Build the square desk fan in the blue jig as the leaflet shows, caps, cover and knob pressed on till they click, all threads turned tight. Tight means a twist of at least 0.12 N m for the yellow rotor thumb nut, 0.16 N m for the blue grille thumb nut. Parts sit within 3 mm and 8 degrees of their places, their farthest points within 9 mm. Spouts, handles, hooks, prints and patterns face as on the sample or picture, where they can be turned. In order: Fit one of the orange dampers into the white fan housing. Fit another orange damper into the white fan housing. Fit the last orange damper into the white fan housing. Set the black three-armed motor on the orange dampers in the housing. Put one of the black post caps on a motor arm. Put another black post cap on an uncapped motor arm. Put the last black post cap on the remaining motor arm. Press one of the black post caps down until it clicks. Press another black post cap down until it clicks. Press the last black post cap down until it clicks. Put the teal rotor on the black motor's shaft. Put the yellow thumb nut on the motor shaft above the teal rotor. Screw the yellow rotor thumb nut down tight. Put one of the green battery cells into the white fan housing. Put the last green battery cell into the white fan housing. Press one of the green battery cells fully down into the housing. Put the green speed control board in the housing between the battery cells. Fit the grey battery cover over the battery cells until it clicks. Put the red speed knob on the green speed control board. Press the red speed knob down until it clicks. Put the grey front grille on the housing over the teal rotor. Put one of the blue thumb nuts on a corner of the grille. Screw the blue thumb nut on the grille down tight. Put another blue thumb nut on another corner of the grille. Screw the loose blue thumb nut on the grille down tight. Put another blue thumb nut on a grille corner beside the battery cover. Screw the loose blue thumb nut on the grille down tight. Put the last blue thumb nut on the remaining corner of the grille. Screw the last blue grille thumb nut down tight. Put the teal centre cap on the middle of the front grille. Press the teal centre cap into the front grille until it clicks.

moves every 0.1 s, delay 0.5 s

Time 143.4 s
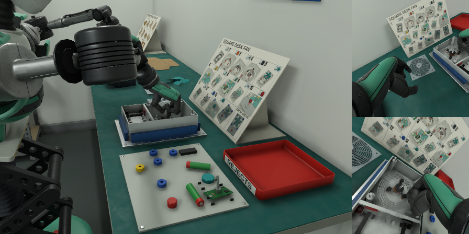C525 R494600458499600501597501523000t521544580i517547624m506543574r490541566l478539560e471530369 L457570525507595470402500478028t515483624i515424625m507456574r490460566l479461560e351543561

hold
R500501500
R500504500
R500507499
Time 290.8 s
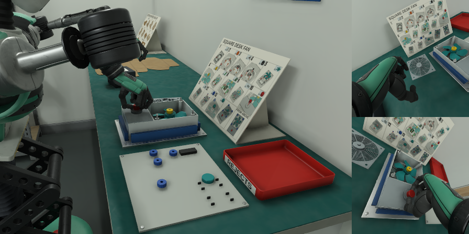C525 R469594457499600500600501503011t518529606i518564608m506544563r490542556l478542551e470524378 L457571526506595470402500478031t516484607i516422608m506457574r490460566l478461559e351543561

Rm500500505r500500503l501499506
R499497500m500501504r500500502 L500500500
R499493500r500500502l500499503
R500486499r500500502
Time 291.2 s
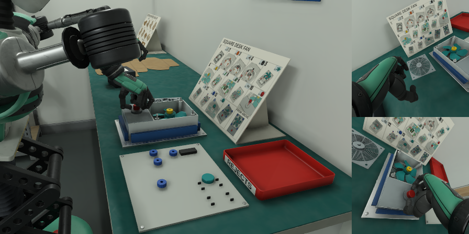C525 R469594458499600500600501503017t517524606i517569608m506544567r490540558l478541552e471524378 L457570526506595470402500478031t516484607i516422608m506457574r490460566l478461559e351543561

R500481499r500500502l500500501e496490496
R500479499r500500502e495488497
R500479500
R500485500
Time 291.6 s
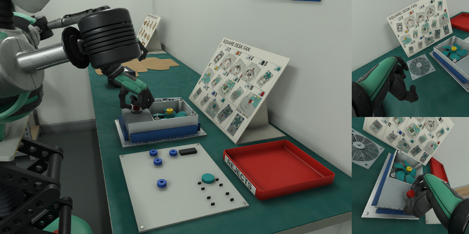C525 R468593458499600500600501503017t517524606i517570608m506543573r490540563l479539558e470524378 L457570526506595470402500478031t516484607i516422608m506457574r490460566l478461559e351543561

R500489500
R500495500
hold
hold
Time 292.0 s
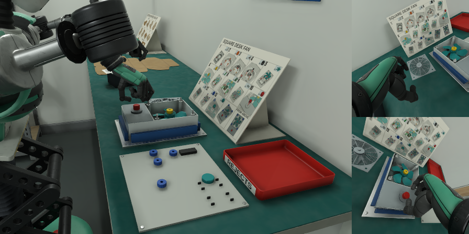C525 R469586457499600500600501503017t517524606i517570608m506544574r490540565l478539559e469521377 L457571526506595470402500478031t516484607i516422608m506457574r490460566l478461559e351543561

hold
Rt504502501i500503502m500500501
Rt526515503i499520508m499499515r500499505l500500501
Rt544533496i503548505m497529546r498509534l500500516
